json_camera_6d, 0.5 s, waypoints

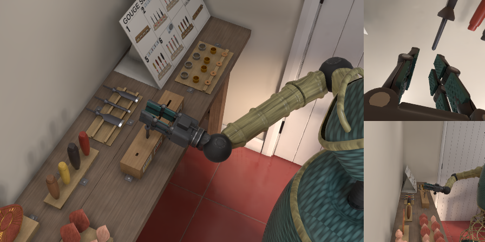R -99 -26 1625, -88 -46 7, -42 73 -54, 30. Base. Camera 1497, 3 -58 -81
{"arm": {"position": [-0.099, -0.026, 1.625], "rotation": [-0.202, 0.510, 0.836, -0.420, 0.726, -0.544], "gripper": 0.030}, "base": [0.000, 0.000, 0.000]}

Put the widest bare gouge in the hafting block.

{"arm": {"position": [-0.137, -0.066, 1.625], "rotation": [0.107, 0.634, 0.766, -0.423, 0.726, -0.542], "gripper": 0.030}, "base": [0.000, 0.000, 0.000]}
